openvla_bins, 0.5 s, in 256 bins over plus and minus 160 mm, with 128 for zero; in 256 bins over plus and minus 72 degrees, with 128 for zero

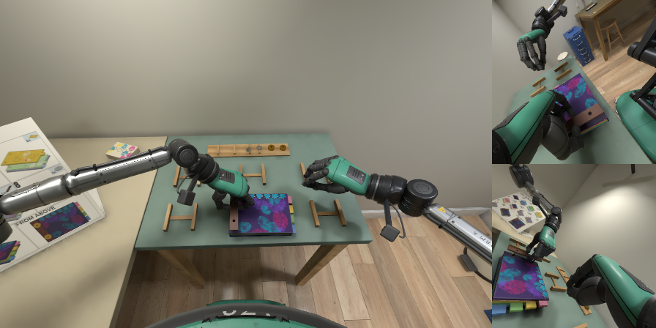R 164 49 550, -54 23 81, -66 -71 -24, 0, tips 15 41 124, 22 51 125, 4 50 125, -13 51 122, -27 53 109. L -32 123 575, -1 72 70, -100 3 -3, 8, tips 18 -30 107, 19 -62 108, 6 -44 65, -10 -42 58, -22 -41 52. Base. Head 0 48. Camera 565, 0 -64 -77

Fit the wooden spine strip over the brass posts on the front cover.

128 128 128 128 128 128 0 128 128 128 128 128 128 128 128 128 128 128 128 128 128 128 128 131 131 128 128 128 0 128 128 128 128 128 128 128 128 128 128 128 128 128 128 128 128 128 128 128 128
